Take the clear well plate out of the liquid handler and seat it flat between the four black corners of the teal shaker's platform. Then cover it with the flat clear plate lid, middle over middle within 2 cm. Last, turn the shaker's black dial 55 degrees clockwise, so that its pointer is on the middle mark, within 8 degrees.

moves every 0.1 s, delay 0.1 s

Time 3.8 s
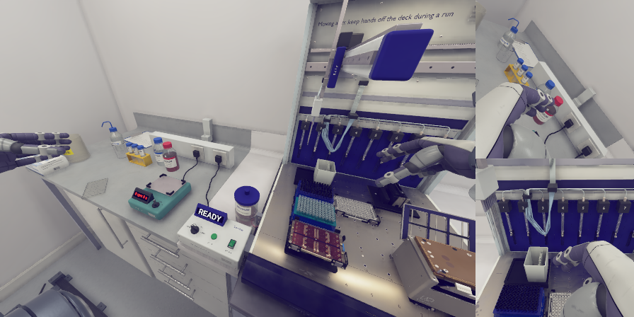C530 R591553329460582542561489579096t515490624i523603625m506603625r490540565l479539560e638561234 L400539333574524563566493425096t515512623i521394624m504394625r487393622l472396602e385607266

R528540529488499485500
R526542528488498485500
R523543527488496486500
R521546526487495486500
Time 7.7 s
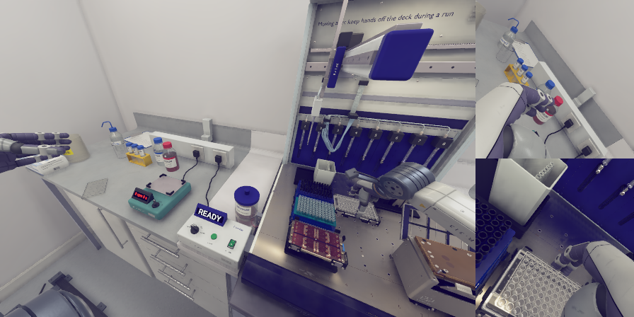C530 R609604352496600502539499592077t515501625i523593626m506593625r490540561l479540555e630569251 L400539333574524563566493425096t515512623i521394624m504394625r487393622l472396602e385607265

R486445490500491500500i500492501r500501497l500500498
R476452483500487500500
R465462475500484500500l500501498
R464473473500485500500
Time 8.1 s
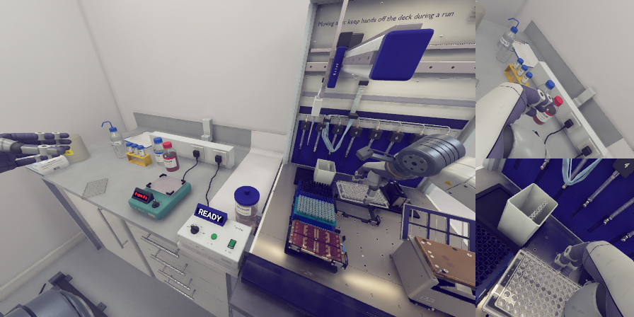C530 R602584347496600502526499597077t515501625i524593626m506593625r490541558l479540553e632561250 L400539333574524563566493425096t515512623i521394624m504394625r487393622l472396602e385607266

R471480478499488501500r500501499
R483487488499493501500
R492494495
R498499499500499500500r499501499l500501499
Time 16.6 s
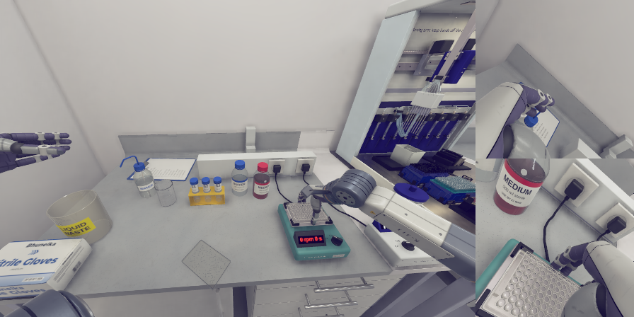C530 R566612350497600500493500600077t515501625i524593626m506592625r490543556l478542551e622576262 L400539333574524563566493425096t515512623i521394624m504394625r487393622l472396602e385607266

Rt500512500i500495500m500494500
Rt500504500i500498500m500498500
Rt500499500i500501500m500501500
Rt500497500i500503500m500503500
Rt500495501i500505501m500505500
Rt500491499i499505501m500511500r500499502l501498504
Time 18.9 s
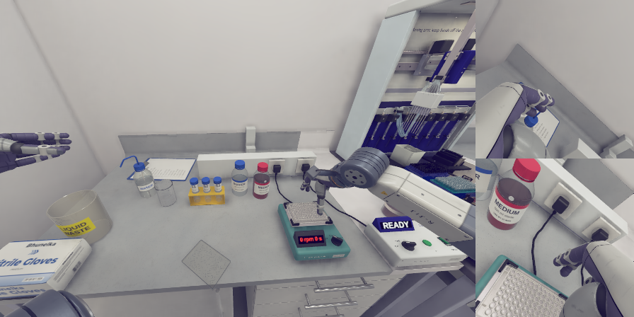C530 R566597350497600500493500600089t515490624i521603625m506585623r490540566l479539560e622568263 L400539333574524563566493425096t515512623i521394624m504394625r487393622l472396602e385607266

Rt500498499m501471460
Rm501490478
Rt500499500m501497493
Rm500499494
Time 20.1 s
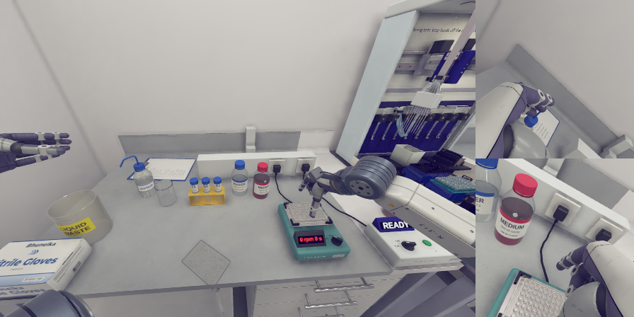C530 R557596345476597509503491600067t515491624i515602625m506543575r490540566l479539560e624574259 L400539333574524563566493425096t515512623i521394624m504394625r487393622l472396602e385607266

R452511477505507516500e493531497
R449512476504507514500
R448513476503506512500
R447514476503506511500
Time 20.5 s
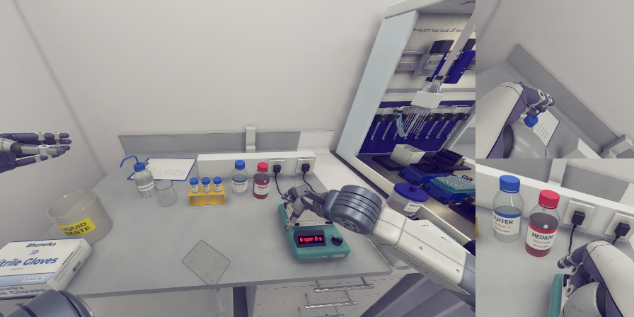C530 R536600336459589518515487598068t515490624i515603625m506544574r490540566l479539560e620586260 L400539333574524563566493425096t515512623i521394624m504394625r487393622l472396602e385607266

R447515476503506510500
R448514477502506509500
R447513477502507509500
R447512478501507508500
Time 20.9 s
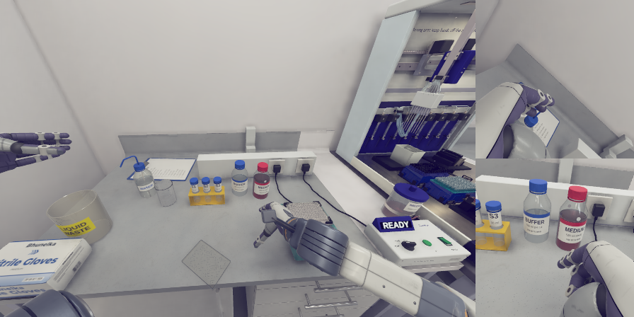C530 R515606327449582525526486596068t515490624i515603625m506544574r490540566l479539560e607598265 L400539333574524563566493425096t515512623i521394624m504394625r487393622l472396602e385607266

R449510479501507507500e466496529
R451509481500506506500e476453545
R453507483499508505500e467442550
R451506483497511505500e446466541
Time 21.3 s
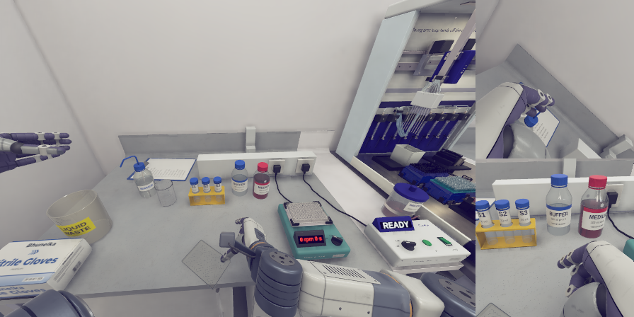C530 R494609319445577531536488593068t515490624i515603625m506544574r490540566l479539560e594588280 L400539333574524563566493425096t515512623i521394624m504394625r487393622l472396602e385607266

R455503486494513503500e438490529
R468501493491514499500e444496519
R483501500490512496500e460491513
R494502502491508495500e476486509
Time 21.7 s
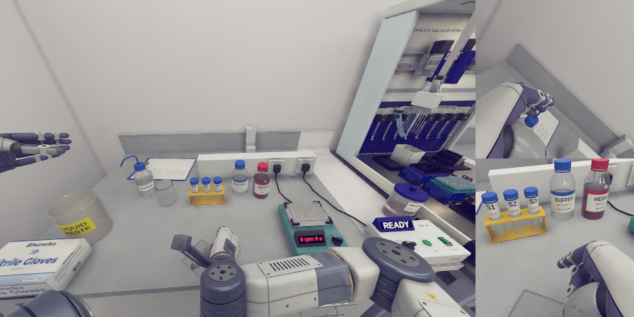C530 R481610316451581533552497585068t515490624i515603625m506544574r490540566l479539560e573584289 L400539333574524563566493425096t515512623i521394624m504394625r487393622l472396602e385607266

R499502501494504496500e488490505
hold
hold
R500502500
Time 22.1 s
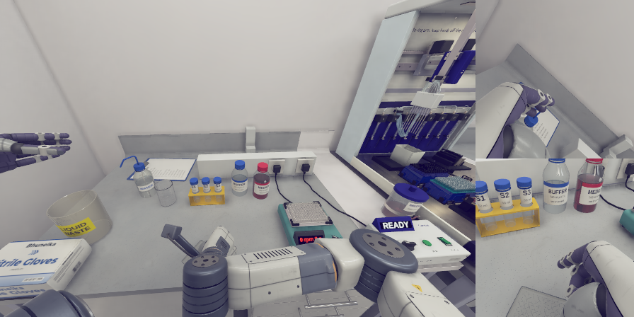C530 R481611316455584530555500583068t515490624i515603625m506544574r490540566l479539560e570582290 L400539333574524563566493425096t515512623i521394624m504394625r487393622l472396602e385607266

R499512498
R498524495
R498535495e500519494
R498538496e501532488
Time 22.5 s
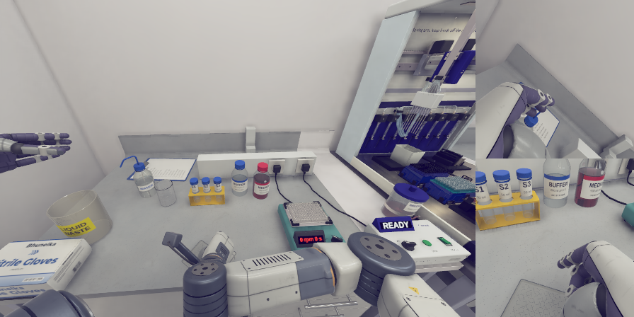C530 R480619314455584530555500583068t515490624i515603625m506544574r490540566l479539560e569585289 L400539333574524563566493425096t515512623i521394624m504394625r487393622l472396602e385607266

R499529498e501532487
R500516499e501522490
Re501509496
R500502500
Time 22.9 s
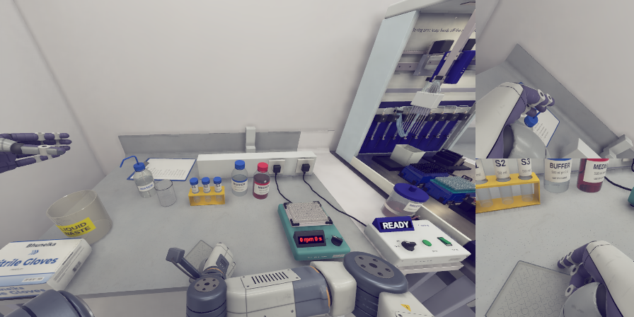C530 R480627314454584530555500583068t515490624i515603625m506544574r490540566l479539560e569595285 L400539333574524563566493425096t515512623i521394624m504394625r487393622l472396602e385607266

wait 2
Rt500507501i500493501
hold
Rt500506500i500493500
Rt499505500i500496500
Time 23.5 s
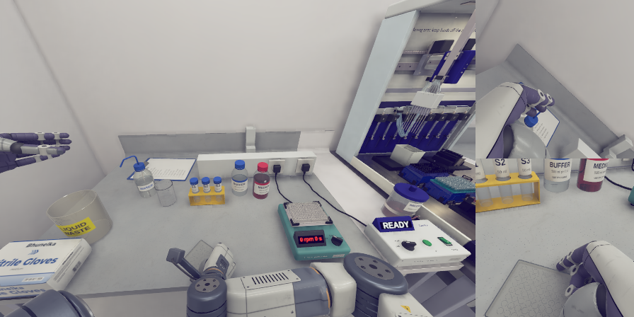C530 R480627314454584530555500583061t516495625i515597626m506544574r490540566l479539560e570595285 L400539333574524563566493425096t515512623i521394624m504394625r487393622l472396602e385607266

Rt499504500i500495500
Ri500497501
Rt499509501i500491501m500500498r500500498l500501499
Rt500515501i501486501m500500497r500500497l501500497
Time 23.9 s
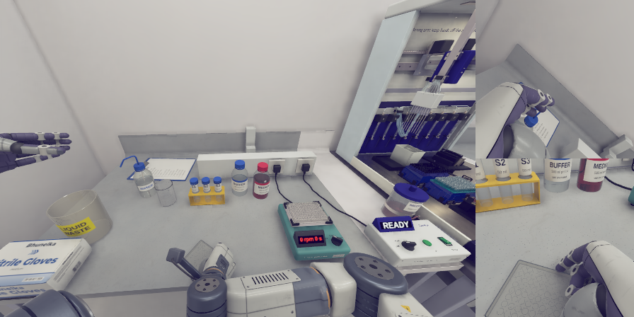C530 R480627314454584530555500583057t515497624i515595625m506544574r490540566l479539560e570595285 L400539333574524563566493425096t515512623i521394624m504394625r487393622l472396602e385607266

R500497500t500516502i500484501m500500497
R500490500t500517501i500484501m500500497r500500497l501501497
R503477502500498500500m500500497r500500497l501500497
R510462506500494500500i501484501m500500497
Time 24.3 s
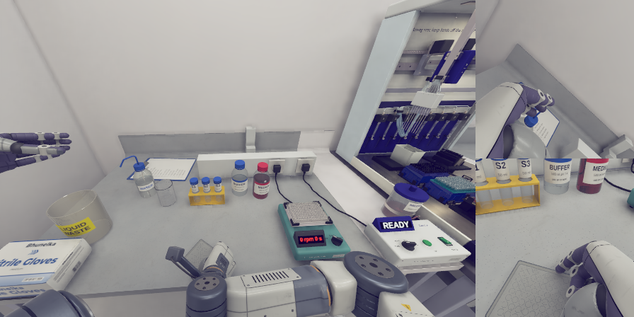C530 R480623314454584530554500584055t515499625i514593625m506544570r490540562l479540556e570593286 L400539333574524563566493425096t515512623i521394624m504394625r487393622l472396602e385607266

R522459512500491500500t501516501m500500497r500500497l500500498e535462507
R536465518500489500500e552462499
R546476522500489500500m500500497r500501497l500500498e563473487
R551484524500490501500e563481478
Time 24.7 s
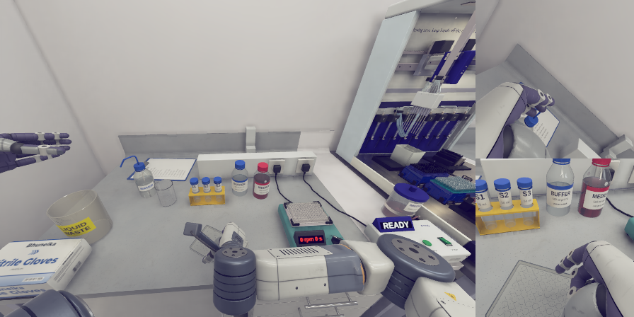C530 R490610319451584524544500590055t515499625i515594626m506544567r490540560l479540554e581582287 L400539333574524563566493425096t515512623i521394624m504394625r487393622l472396602e385607266

R552489524500491501500m500500497r500501498l500501498e560485472
R552492524500492500500
R553493523500492500500
R553494523500492500500m500501498r499501499l500501499
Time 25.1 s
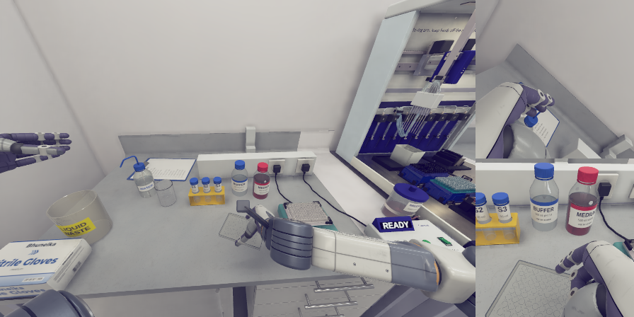C530 R513606330448584517531500595055t515499625i515594626m506544564r490541557l479540552e610574274 L400539333574524563566493425096t515512623i521394624m504394625r487393622l472396602e385607266

R553493523500493500500e537494466
R553493522500493500500e532495467
R552494521500492500500r500502499l500501500
R553494521501492500500
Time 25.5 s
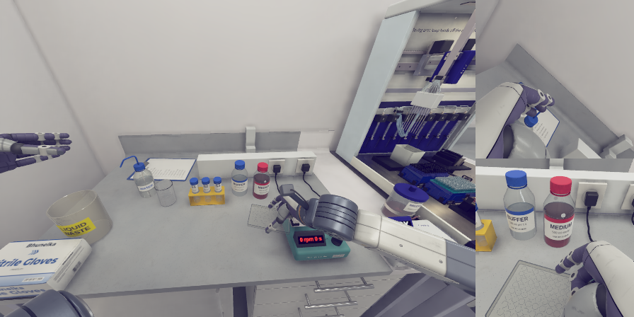C530 R532603337447584512522501597056t515499625i515594626m506545562r490542557l478541551e621572264 L400539333574524563566493425096t515512623i521394624m504394625r487393622l472396602e385607266

R554494521501491500500
R555494520500491500500
R553496519500489500500
R550502518500486500500
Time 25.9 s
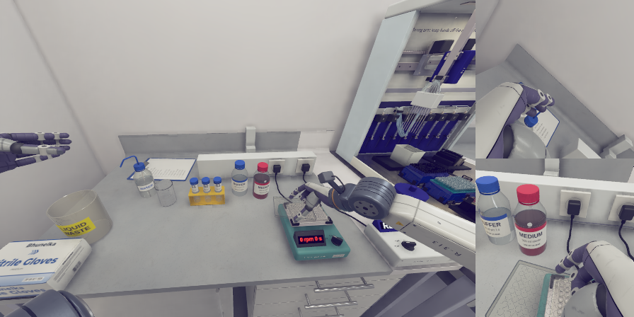C530 R553601345445584505510500599056t515499625i515594626m506545562r490543556l478542551e629567254 L400539333574524563566493425096t515512623i521394624m504394625r487393622l472396602e385607266

R539508514500486500500
R522513507500490500500
R507512502500495499500
R500506500501498499500
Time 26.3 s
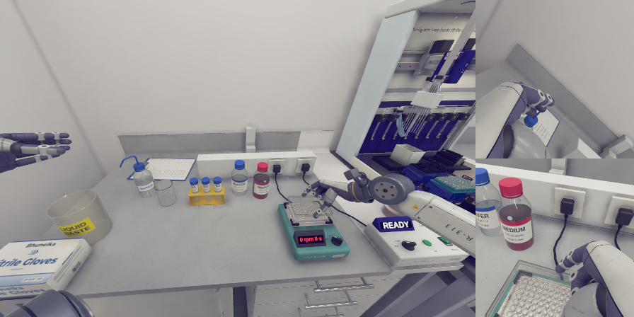C530 R567605350445584496494500600056t515499625i515594626m506545562r490543556l478542551e629570252 L400539333574524563566493425096t515512623i521394624m504394625r487393622l472396602e385607265

hold
hold
hold
R500502500
R500504500
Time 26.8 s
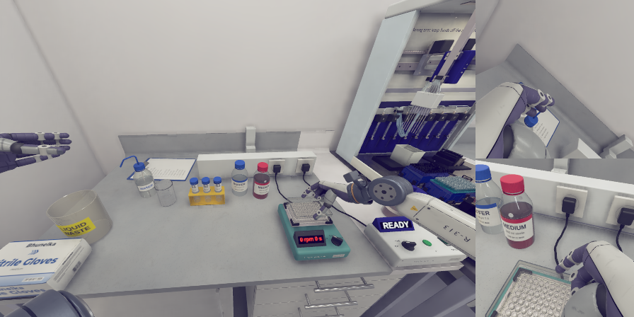C530 R567605350445584497493499600056t515499625i515594626m506545562r490543556l478542551e630570252 L400539333574524563566493425096t515512623i521394624m504394625r487393622l472396602e385607266

R500507500
R500508500
R499508500
R499507500
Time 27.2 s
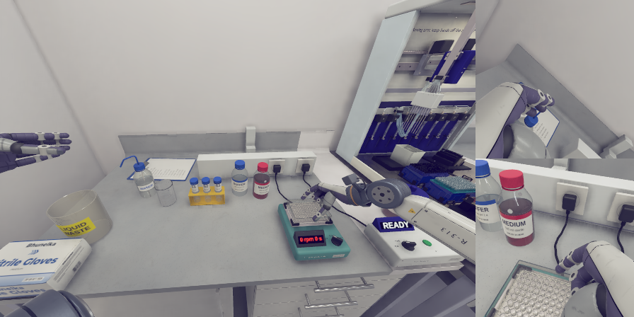C530 R567608350446584497493500600056t515499625i515594626m506545562r490543556l478542551e629571252 L400539333574524563566493425096t515512623i521394624m504394625r487393622l472396602e385607266

R500506500
R500506500
R500505500
R500504500
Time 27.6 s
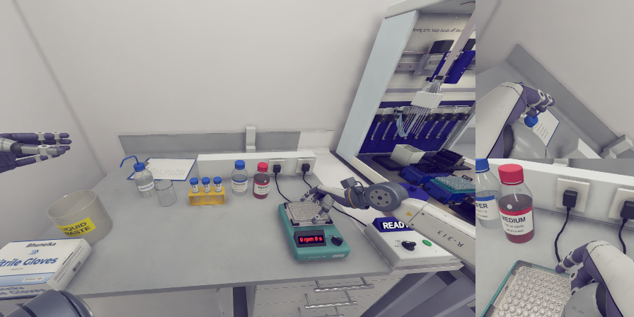C530 R566611350446584497493500600056t515499625i515594626m506545562r490543556l478542551e629573252 L400539333574524563566493425096t515512623i521394624m504394625r487393622l472396602e385607266

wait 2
Rt500512501i500488501
Rt500504500i500496500
Rt500499500i500501500
Rt500497500i500503500
Rt500495500i500505500
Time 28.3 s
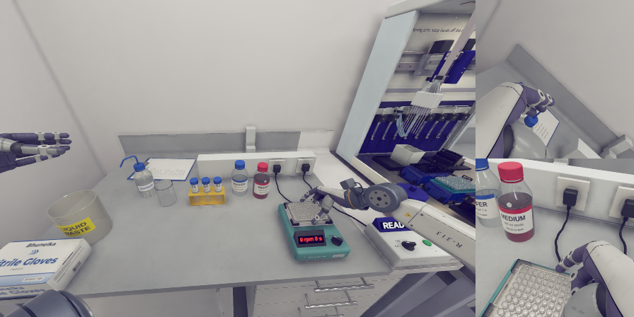C530 R567611350446584497493500600058t516497624i515595625m506545562r490543556l478542551e629573252 L400539333574524563566493425096t515512623i521394624m504394625r487393622l472396602e385607266

Rt499493499i500508499m500499505r500498503l501498503
Rt499495499m500499506l500499503
Rt499498500m500501507r500498507l501498505
Ri501500500m500500506r500500504l500499503
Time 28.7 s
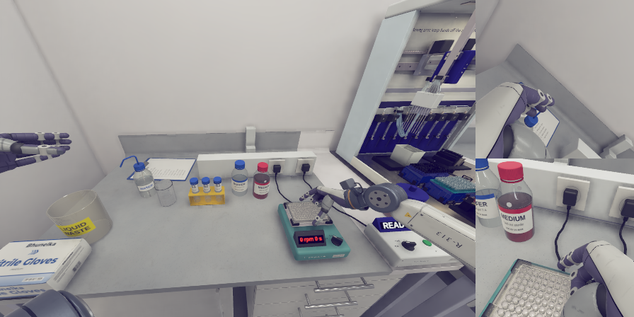C530 R567611350446584497493500600068t515490624i515603624m506544567r490541559l478541554e629573252 L400539333574524563566493425096t515512623i521394624m504394625r487393622l472396602e385607266

Rm500500505r500499503l500500502
Rm500499504r500500502l500500502
Rr500500502
Rr500500502
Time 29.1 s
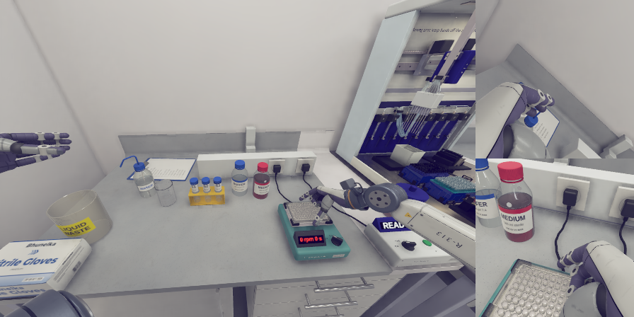C530 R567611350446584497493500600068t515491624i515603624m506544574r490541564l478540558e629573252 L400539333574524563566493425096t515512623i521394624m504394625r487393622l472396602e385607266

Rr500500502l501500502
hold
hold
Rl500499501
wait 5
R500498500
R500487500
R500475500
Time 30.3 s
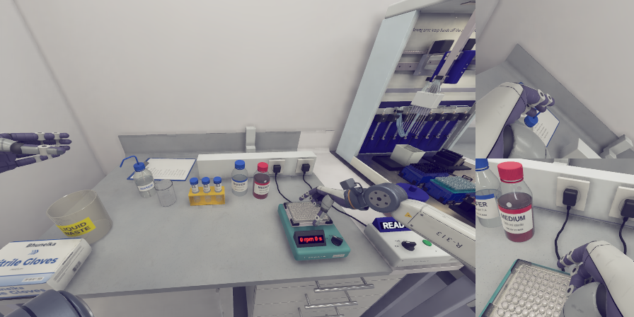C530 R567610350446584497493500600068t515491624i515603624m506544574r490541566l478539560e629572252 L400539333574524563566493425096t515512623i521394624m504394625r487393622l472396602e385607266

R500469500
R500472500
R500482500
R500493500
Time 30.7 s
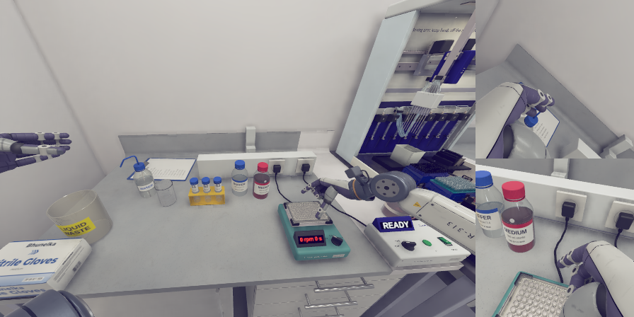C530 R567599350446584497493499600068t515491624i515603624m506544574r490541566l478539560e630568252 L400539333574524563566493425096t515512623i521394624m504394625r487393622l472396602e385607266

hold
hold
R501494497500504501500t500513501i499485501
R502488493500508502500
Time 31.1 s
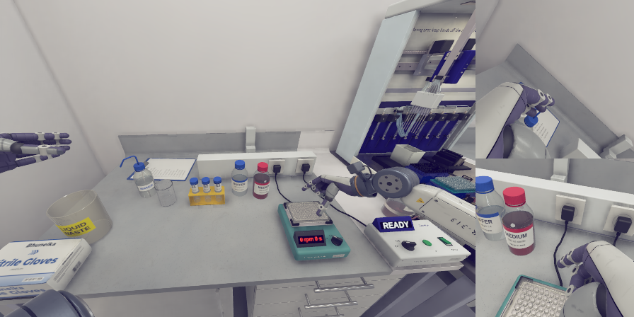C530 R567598349445584498495500600064t515493624i515600625m506544574r490541566l478539560e630567252 L400539333574524563566493425096t515512623i521394624m504394625r487393622l472396602e385607265

R504485486501513504500t500512500i500487500
R507487478501516505500t500508499i500490500
R512493470501517505500t500509499i500489500
R515501465501517505500t500512500i500488500
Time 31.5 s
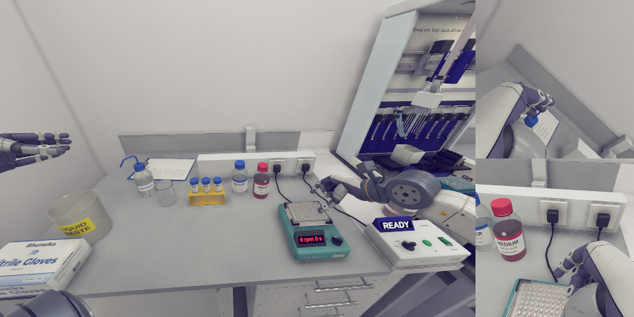C530 R570593342441580510516498599040t515508624i515582626m506544574r490541566l478539560e636565241 L400539333574524563566493425096t515512623i521394624m504394625r487393622l472396602e385607266

R518511462501517505500t500512500i500488500
R521518462501518505500t500511500i500488500
R520523466501517505500t500509500i500495500
R517524473501516505500t500509500i500495500
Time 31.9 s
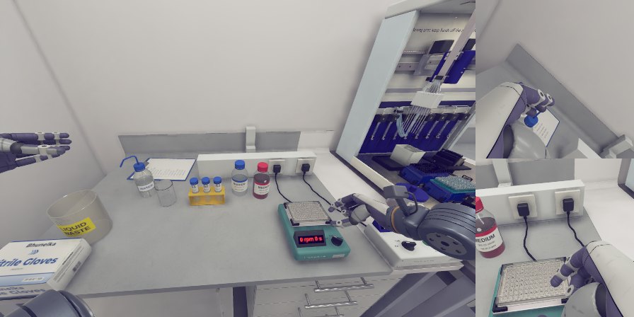C530 R577599328441576527539498592020t515521624i515569626m506543574r490541566l478539560e641567222 L400539333574524563566493425096t515512623i521394624m504394625r487393622l472396602e385607266

R512520482500513504500t500501500i500495499l500500499
R507514491500509503500t500502500i500497500
R503507497500505502500t500503499i500496499
Rt501509498i501492498m500500498r500500498l501501498
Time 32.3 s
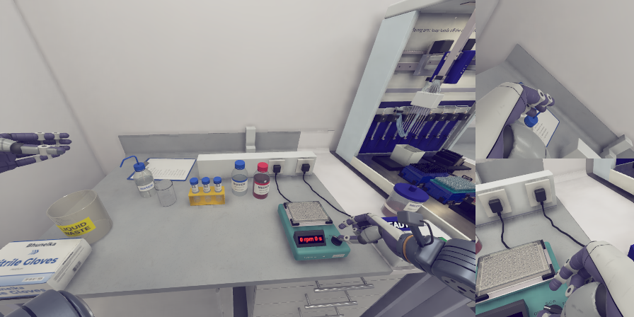C530 R581605323441573535552500586015t515525624i515566625m506543574r490541566l478539559e641570214 L400539333574524563566493425096t515512623i521394624m504394625r487393622l472396602e385607266

R500500500t500502500i500498500m500500501r500499500l501500500
Rt501505499i501495499m500500499r500500499l501500499
Rt499497501i499505501m500500502r500500502l500500502
R500507500m500500501r500500501l500500501
R500519500i499505501
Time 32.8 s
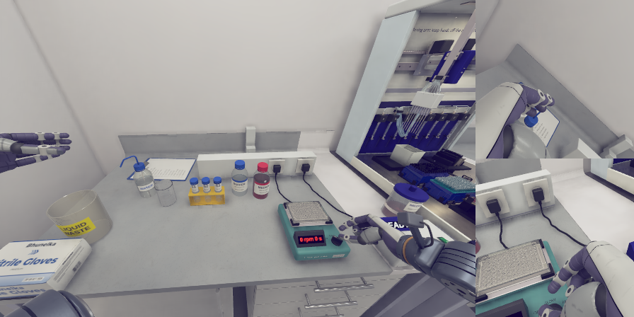C530 R581605323441573535552500586009t515529624i516562625m506543574r490540565l479539559e641571214 L400539333574524563566493425096t515512623i521394624m504394625r487393622l472396602e385607266

R501524500e499506500
R501519500
R500511500i500501500
hold
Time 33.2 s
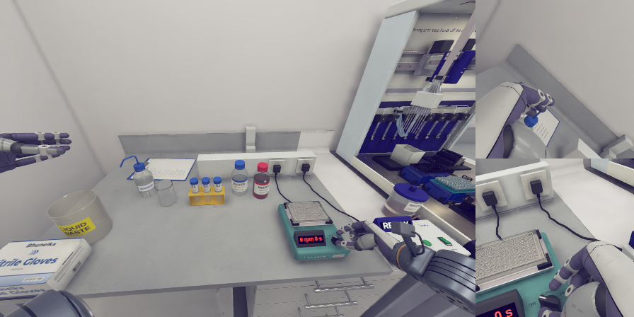C530 R581612323441573535552500586012t515527624i515565625m506543574r490540566l479539559e641572214 L400539333574524563566493425096t515512623i521394624m504394625r487393622l472396602e385607266

hold
hold
Rt500505500i500496500
hold
Rt500505500i500496500
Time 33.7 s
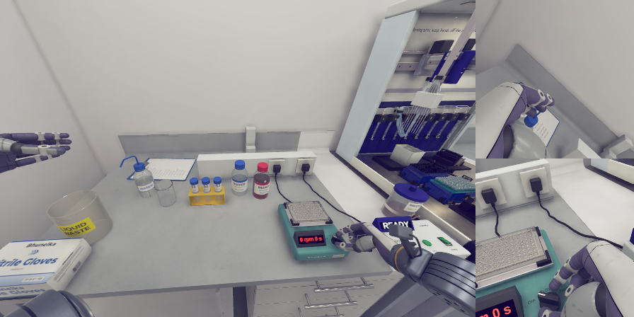C530 R581613323441573535552500586008t515530624i515563625m506543574r490540566l479539559e640573214 L400539333574524563566493425096t515512623i521394624m504394625r487393622l472396602e385607266

Rt500504500i500495500
Rt500504500
Rt500504500i500495500
Rt500504500i500499500
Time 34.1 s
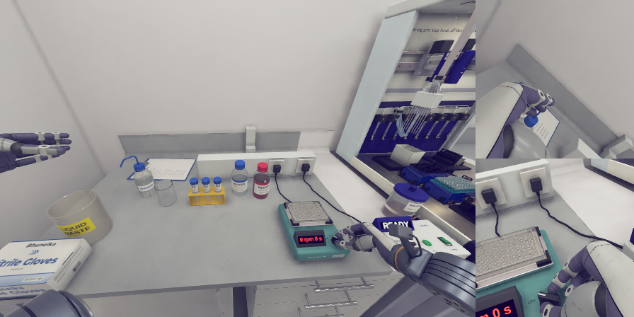C530 R581613323441573535552500586002t515534625i515560626m506543574r490540566l479539559e640573214 L400539333574524563566493425096t515512623i521394624m504394625r487393622l472396602e385607266

Rt501505498i501494498
Rt502516494i503483493m500500497r500500498l500500498
Rt503526488i505472487r500500497
Rt504530486i506469485m500500497l501500497
R499500499500504499500m500500497r500500497l501501497
R499500499500508499500m500500497r500500497
R499500498499513499500m500500497l501501498
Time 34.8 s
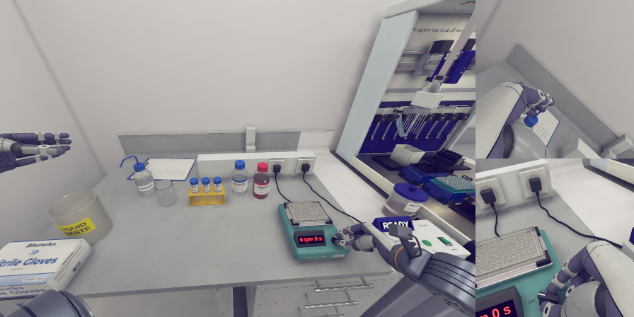C530 R581613323443573537555500584002t515535624i516560626m506544570r490540562l479539556e640574215 L400539333574524563566493425096t515512623i521394624m504394625r487393622l472396602e385607266

R499501498499517499500m500500497r500500497l500500498
R498500499500519499500
R498500499500520499500i505474486m500500497r500501497l500500498
R499501499500519499500
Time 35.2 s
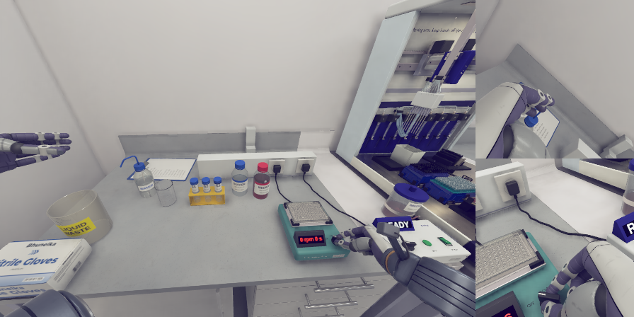C530 R581613323453574548572500569000t514536624i517556625m506544567r490540559l479540554e639579220 L400539333574524563566493425096t515512623i521394624m504394625r487393622l472396602e385607266

R499500499500519499500m500500497r500501498l500501498
R498500499499519499500
R498500499499520499500m500501498r499501499
R498500499500519499500
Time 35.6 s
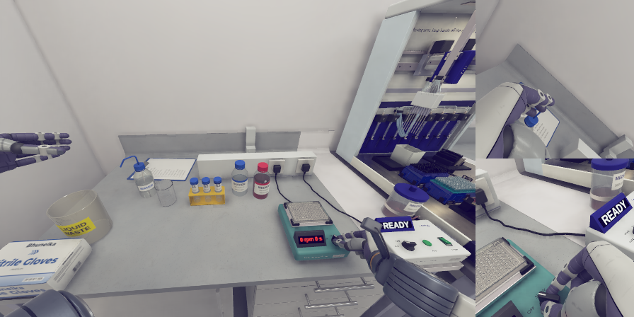C530 R580613323468575558588501548000t515535624i516555625m507544564r490541557l479541552e635585230 L400539333574524563566493425096t515512623i521394624m504394625r487393622l472396602e385607266

R498500499500519499500e487510531
R498500499499519499500r500501499l500501499
R498500500499519499500e484505534
R498500500499519499500e484501533
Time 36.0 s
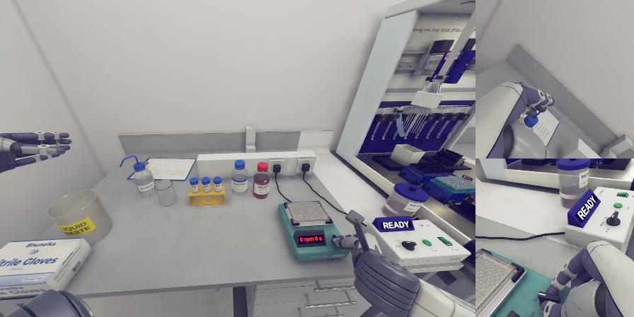C530 R580613322484575564597501523000t515535624i516555624m507545563r490542556l478541551e630588242 L400538333574524563566493425096t515512623i521394624m504394625r487393622l472396602e385607266

R498500500499519499500e485495533
R498500500499515499500e489486529
R499500500499510499500e495480522
R500500500499505499500
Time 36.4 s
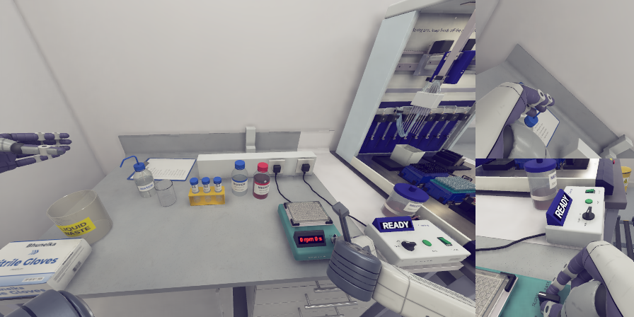C530 R580613322499576565600501500000t515535624i516555624m507545563r490542556l478542551e625584253 L400539333574524563566493425096t515512623i521394624m504394625r487393622l472396602e385607265

hold
hold
hold
hold
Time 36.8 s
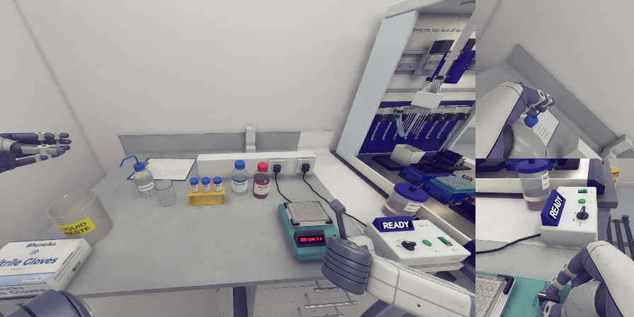C530 R580613322501577564600501497000t515535624i516555624m507545563r490542556l478542551e625583254 L400539333574524563566493425096t515512623i521394624m504394625r487393622l472396602e385607266

Rt501516495i502487495e501494502
R501497500t500499500i500499500e502488503
R502485500t500498500i500502500e504477505
R505470499502501499500t500496500i499504500e506464505
